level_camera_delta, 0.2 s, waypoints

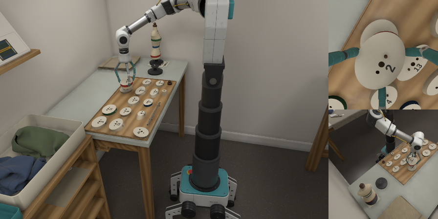R -263 761 1517, 0 100 0, 98 0 -18, 87, tips 0 -53 199, 43 23 199, -43 22 199. Base. Camera 1652, -1 55 84, 100 3 0

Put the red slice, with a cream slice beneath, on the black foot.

R549485600500480500485t500524498i482482496m518484497 B500501500
